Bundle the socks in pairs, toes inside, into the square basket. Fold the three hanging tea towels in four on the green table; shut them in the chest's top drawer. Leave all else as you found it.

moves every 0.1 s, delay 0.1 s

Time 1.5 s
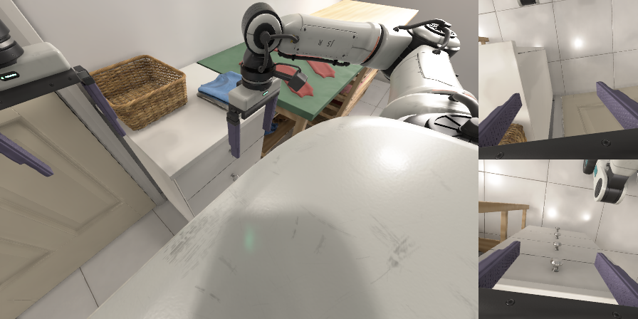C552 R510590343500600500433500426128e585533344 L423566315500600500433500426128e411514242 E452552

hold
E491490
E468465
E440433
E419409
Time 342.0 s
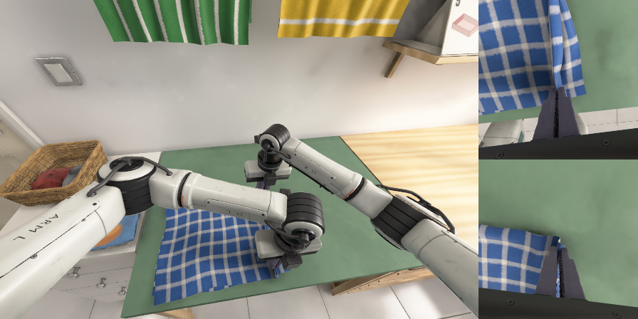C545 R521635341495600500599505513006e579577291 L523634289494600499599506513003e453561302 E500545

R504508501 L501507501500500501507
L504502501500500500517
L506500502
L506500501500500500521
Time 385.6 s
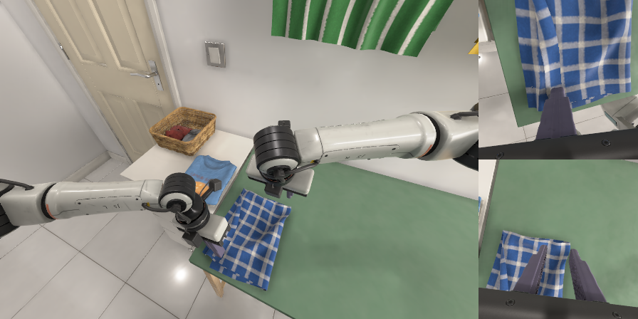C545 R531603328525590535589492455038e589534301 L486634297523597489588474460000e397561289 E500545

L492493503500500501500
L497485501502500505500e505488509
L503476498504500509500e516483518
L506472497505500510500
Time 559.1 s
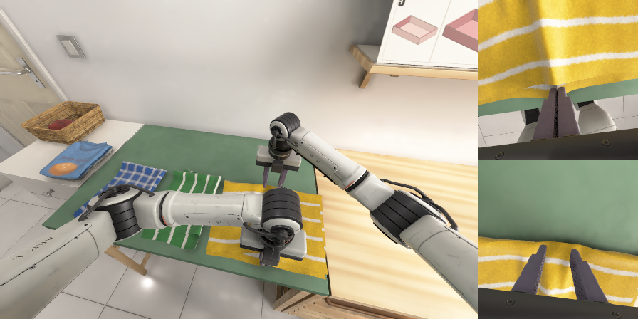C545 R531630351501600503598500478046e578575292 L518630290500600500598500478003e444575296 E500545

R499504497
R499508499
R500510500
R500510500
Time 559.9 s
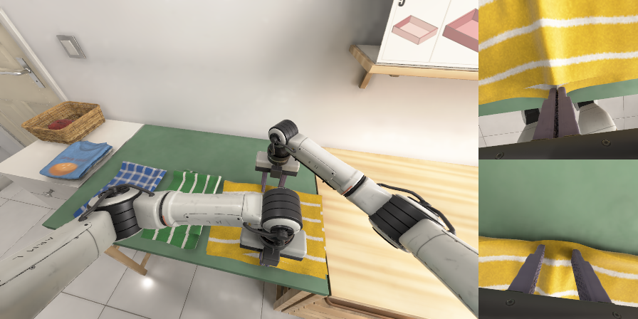C545 R531636350501600502598499479046e578577291 L518630290500600500598500478003e444575296 E500545

hold
hold
R500501500
R500502500
R500504500
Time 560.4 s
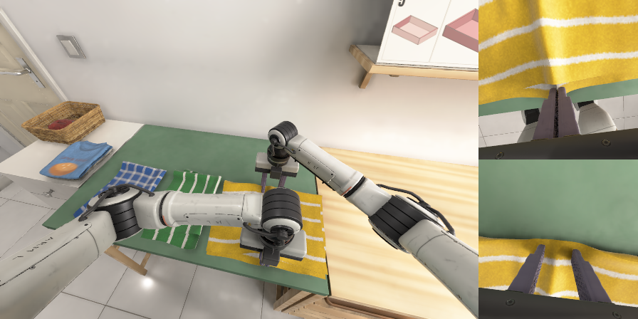C545 R531637350501600502598499479046e578577291 L518630290500600500598500478003e444575296 E500545

R500505500
hold
hold
hold
R500504500
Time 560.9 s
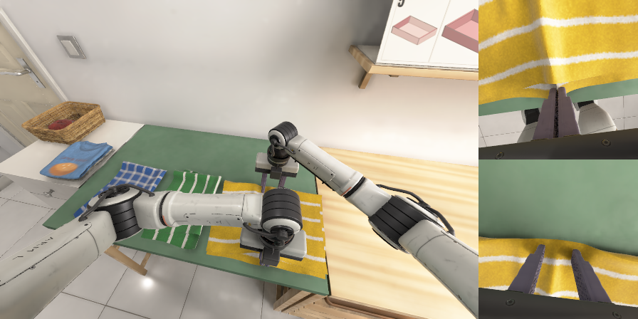C545 R531637350501600502598500479046e578577291 L518630290500600500598500478003e444575296 E500545

hold
L500500500
R500503500
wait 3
R500504500500501500494
hold
R500504500500500501490
hold
R501504500500500500497
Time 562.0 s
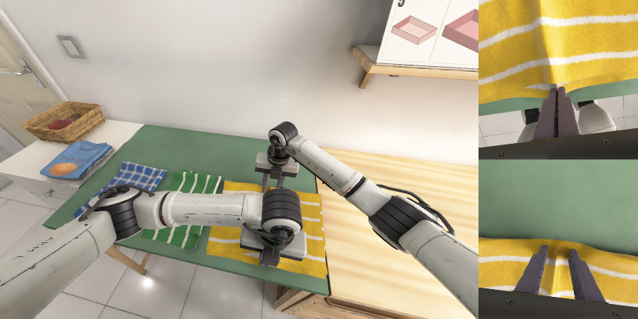C545 R531637350500600502598501479036e578578291 L518630290500600500598500478003e444575297 E500545

hold
R500504500500500500495
hold
hold
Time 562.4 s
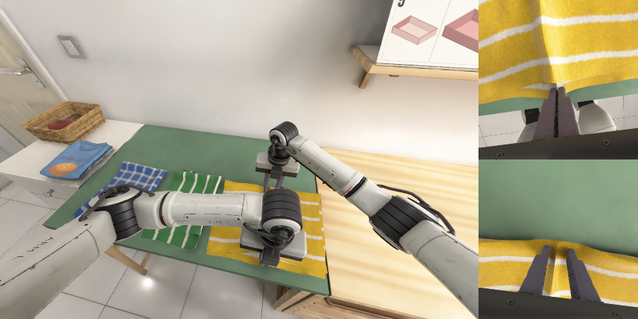C545 R531637350500600502598500479030e578578291 L518630290500600500598500478003e444575297 E500545

hold
R500505500500500500493
hold
R500504499
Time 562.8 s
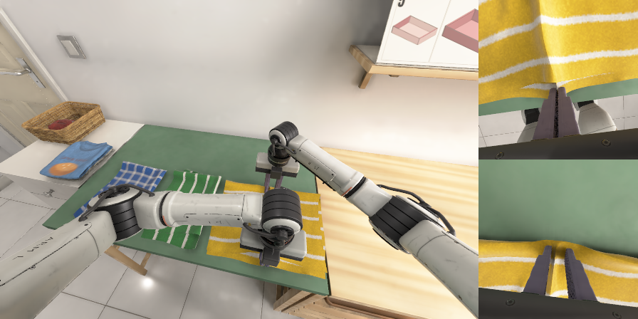C545 R531637350500600502598500479023e578578291 L518630290500600500598500478003e444575297 E500545

hold
R500504499500500500494
hold
hold
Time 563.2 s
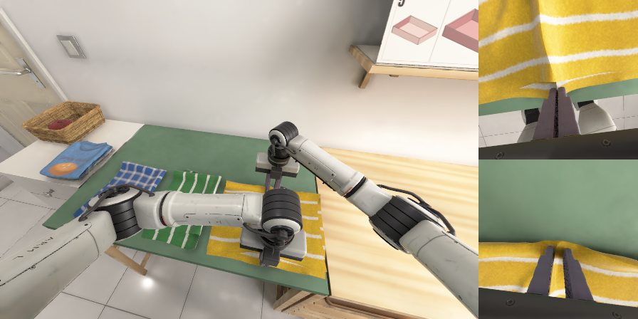C545 R531637350500600502598500479018e578578291 L518630290500600500598500478003e444575297 E500545

R500505500
R500505500499500500493
hold
R500504499
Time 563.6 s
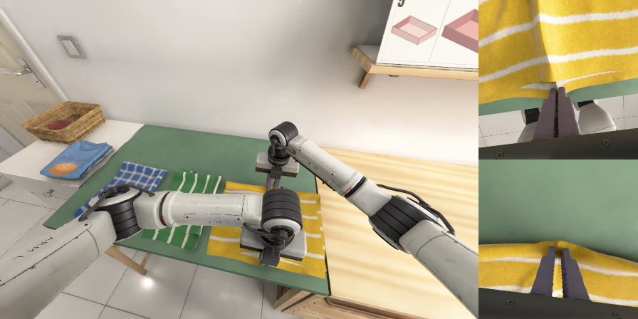C545 R531637350501600502598500479012e578577292 L518630290500600500598500478003e444575297 E500545

hold
R500504499500500500496
hold
hold
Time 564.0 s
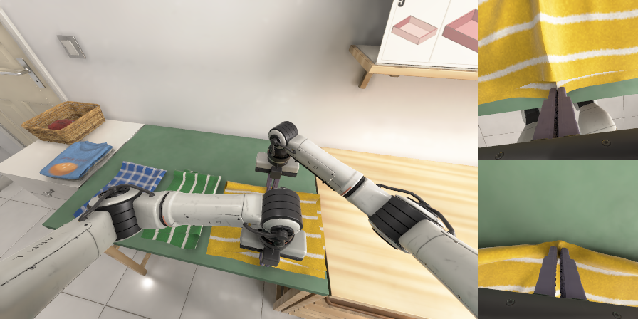C545 R531637350500600502598500479007e578577291 L518630290500600500598500478003e444575296 E500545

R500505499
hold
R500504499
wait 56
R500499499 Le501496502
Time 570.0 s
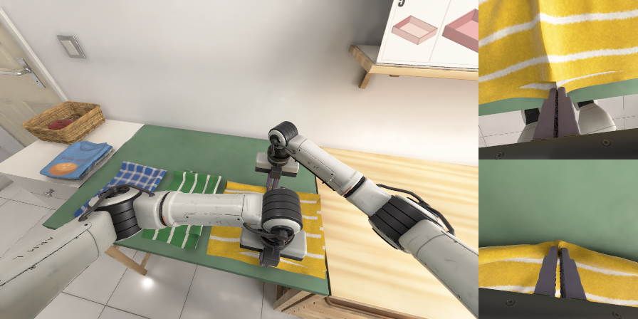C545 R531637350501600502598500479007e578577291 L518630290500600500598500478003e444575297 E500545

R500494499500500500500 L500499500
R501490500501500500495 L500497500e500491505
R501487500 L500497500501499500500e500489506
R500487501 L500498500
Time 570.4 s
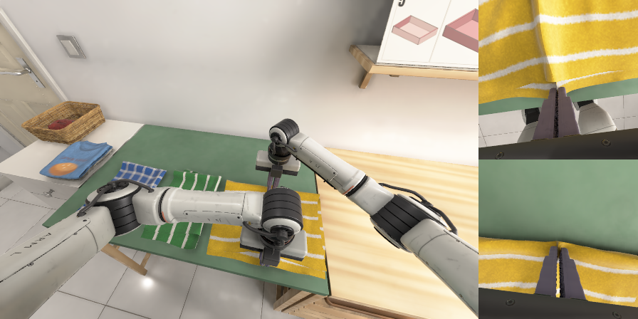C545 R531633350501600503598500479006e579576292 L518630289500600500598500479003e444571298 E500545

R499490501501500500500
R499494500 L500499501
R501498500500500500500
hold
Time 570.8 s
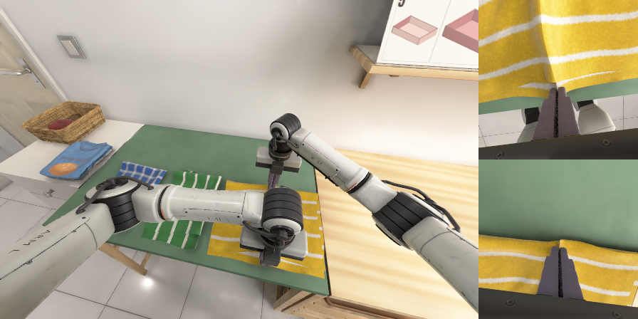C545 R531630350501600503598500479002e579576292 L518629290500600500598500479003e444571299 E500545

R500500500
hold
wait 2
R500492500501500500500 L500492499
R500483501502500500500 L500483499501500500500e502486507
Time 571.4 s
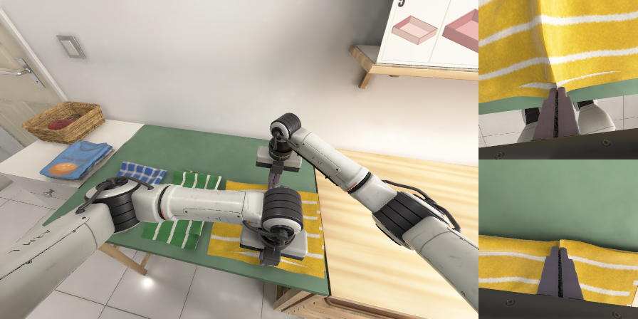C545 R531629350500600504598500479002e579575292 L518628289500600500598500479003e444571299 E500545

R500478501502500499500e505490505 L500479500502500500500e502477511
R501478500502500499500e508485507 L500478500502500500500e502473511
R500476500503500499500e510482507 L500476500e502473510
R499474500503500500500e509480507 L500475499501500500500e503477508
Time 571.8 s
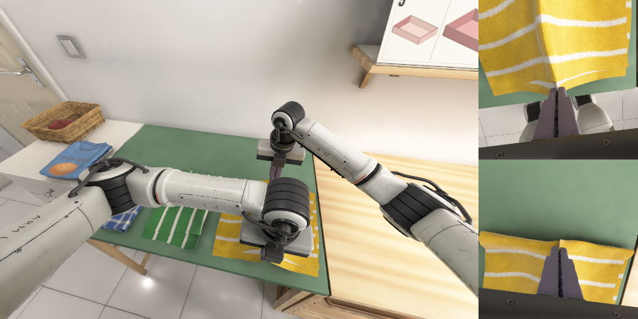C545 R531618350502600508598500479002e583569295 L518618290500600503598500479003e444559304 E500545

R499474500502500500500e509477508 L500474499502500500500e503476507
R500473500502500499500e509473508 L500472500502501500500e502472507
R500471500502500499500e509470508 L500471500502501500500e501471506
R499470500502500500500e508470507 L499471500e500467505
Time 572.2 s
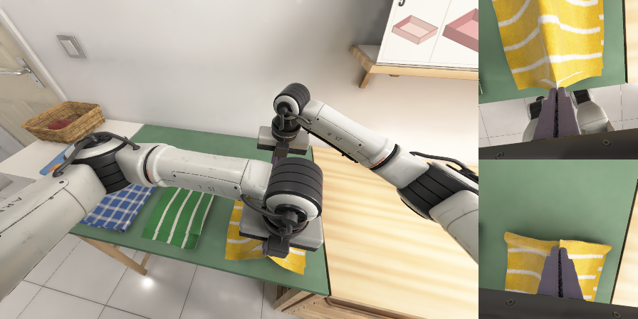C545 R531606350503599512598500479002e587557298 L518605289501600507598501478003e445547306 E500545

R498471500503500500500e506472506 L498472500501500500500e498470503
R498473501503500499500e503474505 L498473501502499500500e497472501
R497476501502500499500e501475504 L497477501502500499500e496473500
R495478501502500499500e498477504 L495479501502500499500e493479500
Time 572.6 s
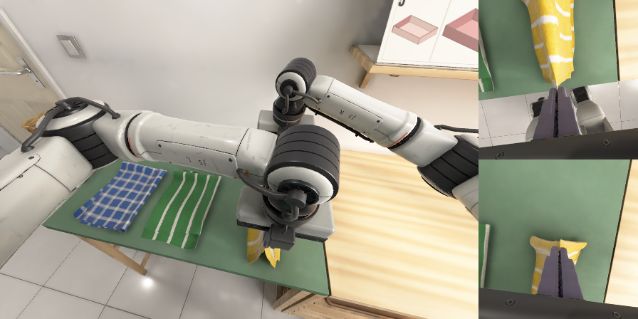C545 R530594351504599517598500479002e589546300 L517594290502600510598500479003e444534308 E500545

R490481502502500498500e492483505 L490482502501500499500e486488501
R485484503502500498500e487483506 L485485503501500498500
R482487504503501497500e485479506 L482487504501500498500
R483489504 L483489504501500499500
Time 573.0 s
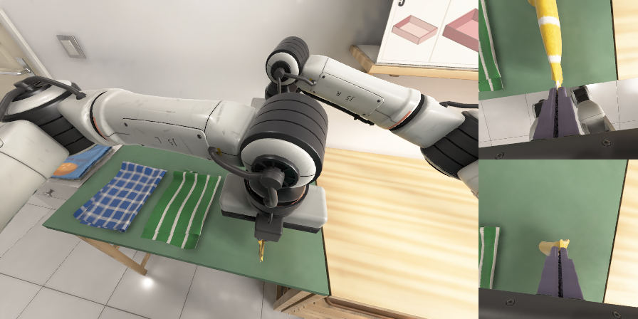C545 R524586352507598520597497478002e583537303 L511586291505599512598498479003e437530308 E500545

R489494502501500499500 L490494502
hold
L500500500
L500500500501500500500
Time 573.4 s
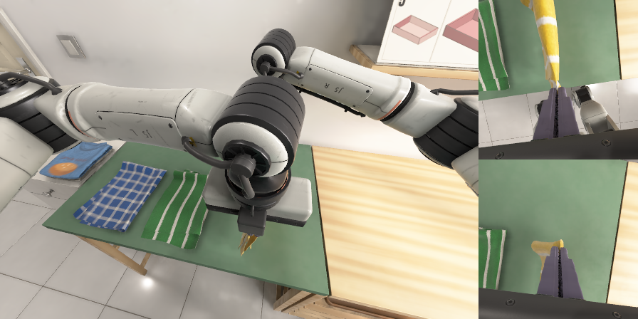C545 R521585352508597521597497478002e580535304 L508585292505599512598498479003e434529307 E500545

hold
hold
hold
R493500502501500499500 L492500502500500499500
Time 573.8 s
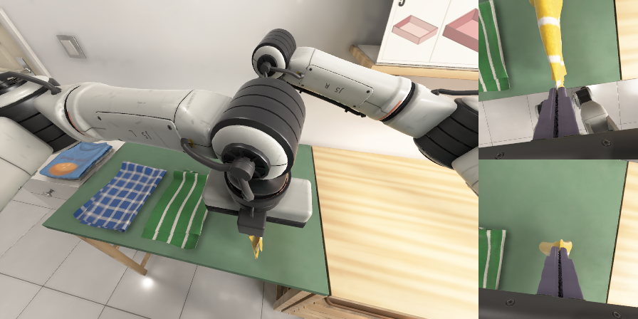C545 R521585352508597521597497478002e580535304 L508585292505599513598498479003e434529307 E500545

R484500505502500499500 L484500504500501498500
R479500506503500498500 L480500505500501498500
R479500505503500498500 L479501505501500498500
R478500506503501498500 L478501505
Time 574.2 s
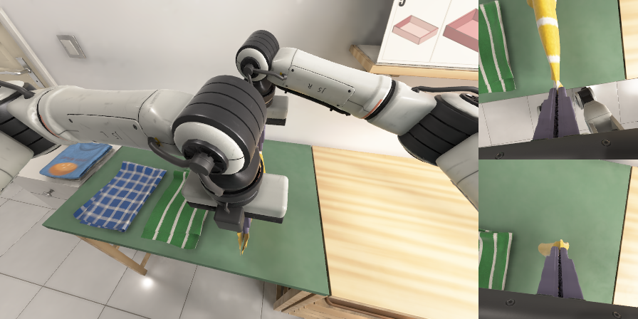C545 R513585355511597524597495478002e572534306 L500585294509599514597494478003e423531306 E500545

R476500506503501498500 L476501506501500499500
R476501506503500498500 L475501506501500498500
R476502506503500498500 L476501506501500498500
R476503506503500499500 L477502506501501499500
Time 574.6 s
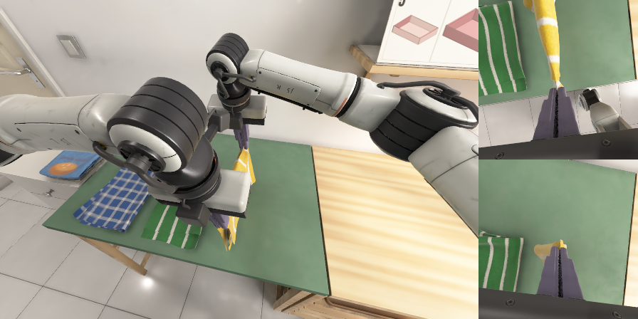C545 R502586357514595527597493476002e560533306 L489586297512598515597492478003e409533301 E500545

R477503506503500499500 L476504506501501499500
R478504506502500498500 L477505505501500499500
R478504506502500498500 L478505504501500499500
R480504505503500499500 L481505505501500499500
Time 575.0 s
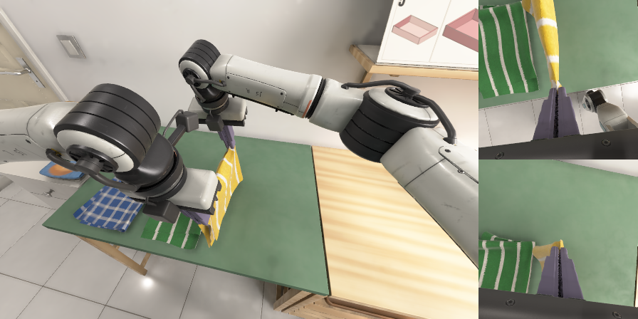C545 R492587360516594530597491476002e547532305 L479588299514598517597491477003e396536295 E500545

R484504504 L484504504501500499500
R491503503501500499500 L490502502
R497501501
hold
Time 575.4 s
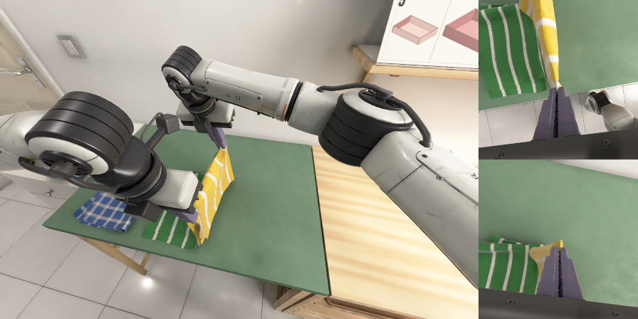C545 R488589361518593531596490476002e542532304 L474589300515597518597490477003e391537290 E500545

hold
hold
hold
R501510500500500502500 L501509499500500501500
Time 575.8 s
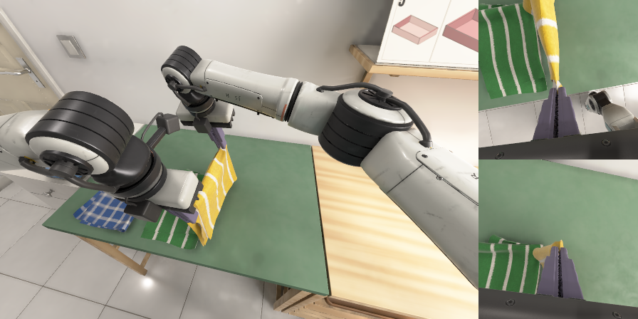C545 R488588361518593532597490476002e542532304 L474589300514597518597490477003e391537291 E500545

R502518499500499504500 L503518499501499503500
R505519499500499505500 L506519499501499504500
R508515498500499505500 L508515498501499505500
R513512497499498506500 L513511497500498506500
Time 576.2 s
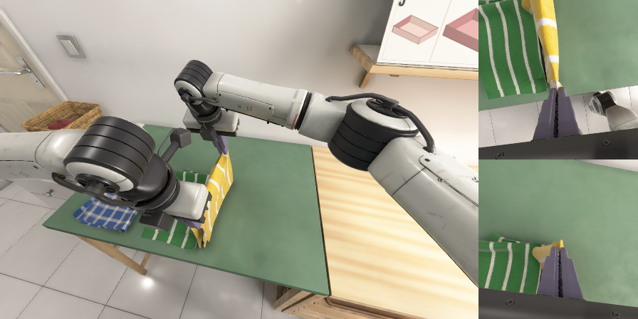C545 R490596360511594532597497477002e550538306 L477596300508598519597496478003e397540295 E500545

R519510496498498507500 L520509496500498506500
R523510495497498507500 L523508496500499507500
R524510495497498507500 L524509496499499507500
R523512495497499505500 L523511495498499505500
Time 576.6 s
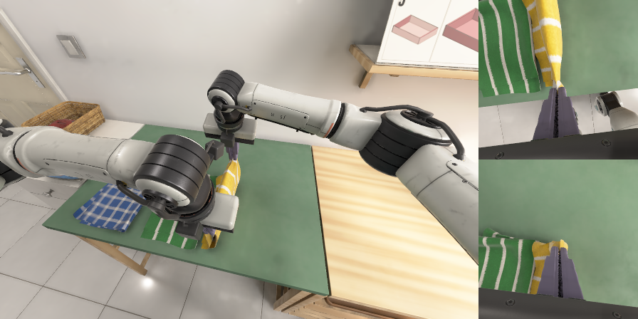C545 R499600358499596529598507480002e567542306 L486600298497598518598506480003e415541304 E500545

R522514495497499503500 L522514495498500503500
R521516495497499503500 L521516495498500502500
R521518496498499503500 L521518495498500503500
R521519496498499503500 L521518496498500503500
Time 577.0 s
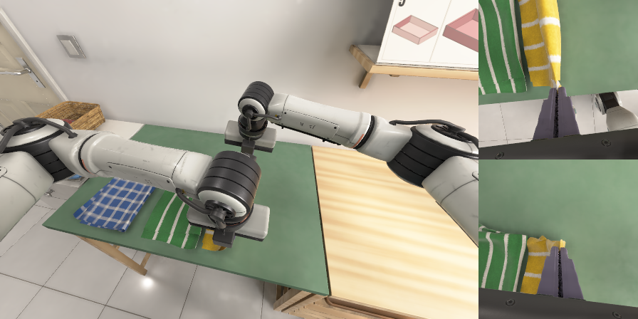C545 R509607356494596526598511481002e579547303 L496608296492599515597511480003e429545306 E500545

R521519496498500503500 L521518496498500502500
R521519495497500502500 L521519496497500502500
R520519495497500502500 L521519495498500502500
R520519496498500502500 L520519496498500501500
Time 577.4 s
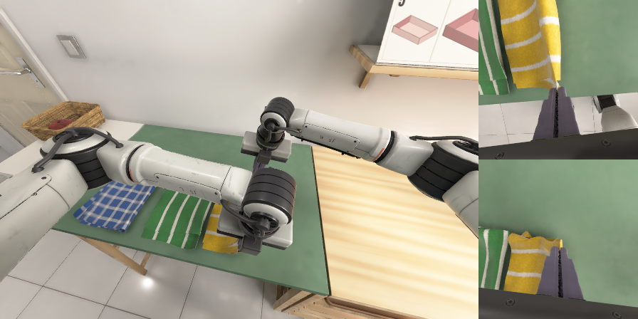C545 R518616354490597522597514481002e588552299 L505616294488599511597514480003e441549306 E500545

R519520496498499501500 L520519496
R518519496497500501500 L519518496499500500500
R519518495497500501500 L519518496498500501500
R519517496498500501500 L519516496
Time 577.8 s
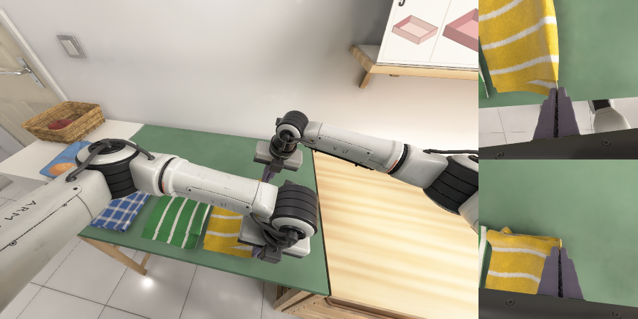C545 R527624352489598518597515481002e595556295 L514624292486599508597515480003e450554305 E500545

R518516496498500501500 L519515496499500500500
R518513496498500500500 L518513497498500500500
R519512496498500500500 L518512496497500499500
R518510496497500499500 L518510496498500499500
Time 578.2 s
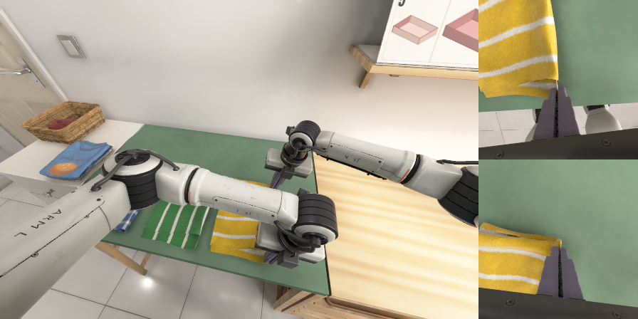C545 R535631350488598515597515480002e600558291 L522631290486599504597515479003e458557302 E500545

R517508497 L517508497498500499500
R510505498 L510504498
R504502499499500500500 L503501499
R500500500
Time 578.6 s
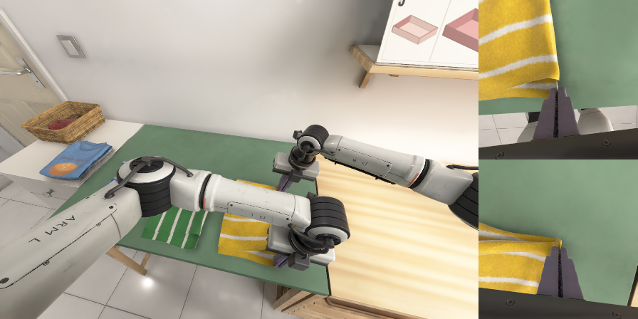C545 R540633349488599513597514480002e602558290 L527633289487599503597513479003e462559300 E500545

hold
hold
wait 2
R502500500500500500510 L502500500500500500510
R504501499500500500518 L503501499500500500518
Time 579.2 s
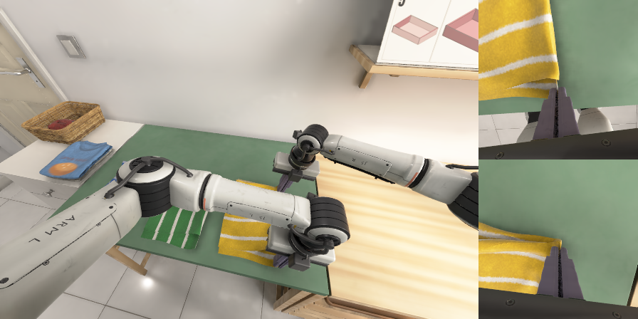C545 R539633349488599512597514480002e602558290 L527633289487599503597513479003e462559300 E500545

R504501499 L504501499
R504501499500500500528 L504501499500500500528
R504501499 L504501499
R504499499 L504500499
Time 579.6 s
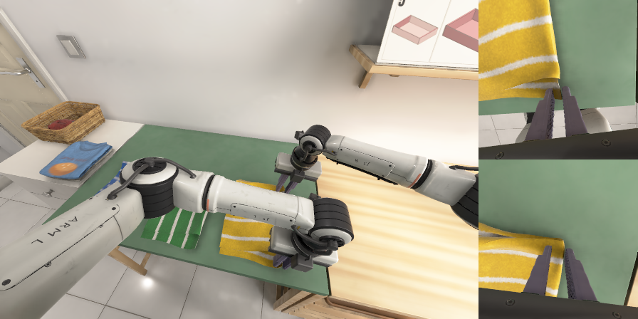C545 R541634349489599512597514480030e603558289 L529633289487599503597513479031e464559300 E500545

R506493499 L506493499
R508485499 L508485499
R507474499 L507474499
R505464499 L505464499
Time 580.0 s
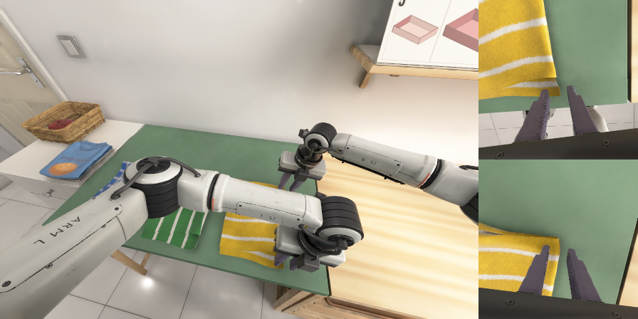C545 R544629348489599513597514480030e606555288 L531628288487599503597513479031e467556300 E500545

R504459499 L504459498
R504462498 L504462498e504474504
R502477499 L502478499
L501493500
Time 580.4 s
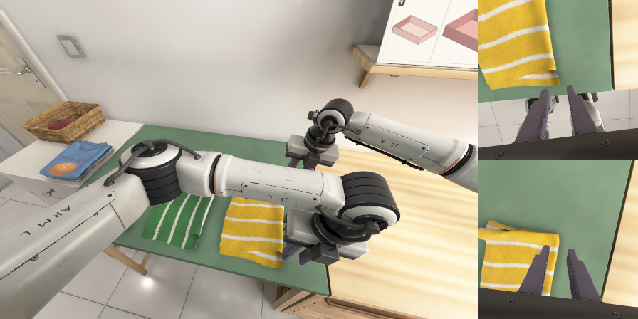C545 R546612348488598513597514480030e609549288 L533612288487599503597513479031e468547301 E500545

hold
hold
hold
R500500500 B500500503
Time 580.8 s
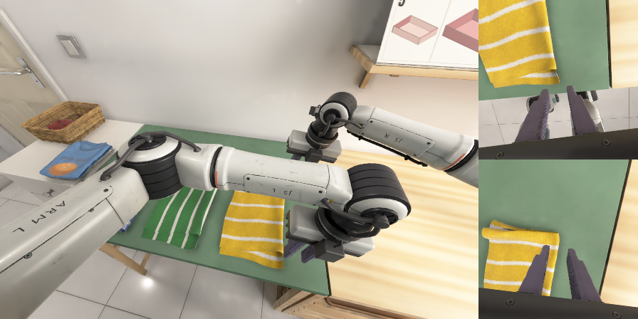C545 R546612348488599512597514480030e608549288 L533611288487599503597513479031e469547301 E500545

B500500509
B500500515
R500500500 B500500521
B500500527
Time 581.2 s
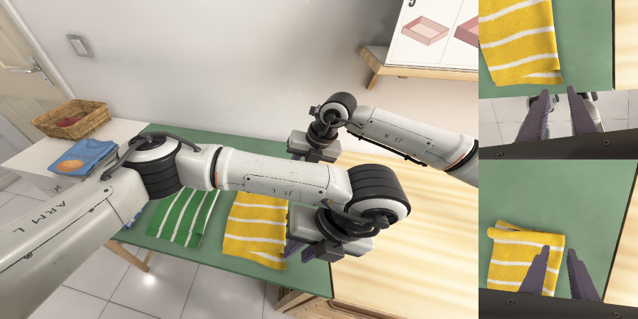C545 R546612348488599512597514480030e608549288 L533612288487599503597513479031e469547301 E500545

R499500500 L499500500 B500500534
B500500539
B500500544
B500500550
